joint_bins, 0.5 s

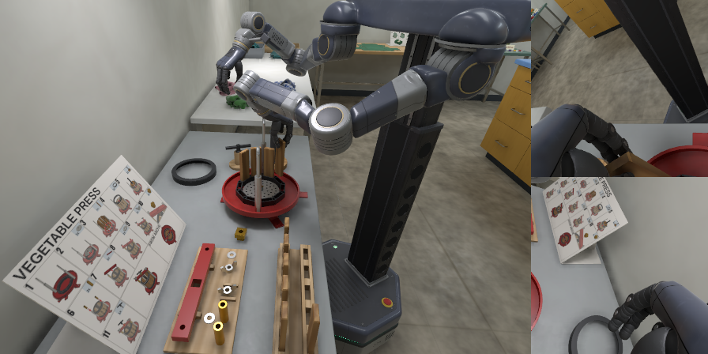R joints 94 69 -62 112 82 -86 -4, 397 -380 361, 0 0 -100, 97 26 0, 27, tips 15 26 125, 24 68 126, 6 68 125, -10 41 66, -21 39 60. L joints -21 68 -68 56 97 -101 -97, 311 -157 225, 0 0 -100, 99 11 0, 7, tips 15 -36 124, 24 -57 126, 6 -58 125, -10 -42 56, -22 -41 51. Torso joints 638. Base. Camera 755 598 666, -38 -74 -55, -89 45 1

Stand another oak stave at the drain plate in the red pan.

128 128 128 128 128 128 128 73 128 128 128 128 128 128 128 128 128 128 128 128 128 128 128 125 126 127 123 126 130 123 0 129 129 128 128 128 128 128 128 128 128 128 128 128 128 128 128 128 128 128
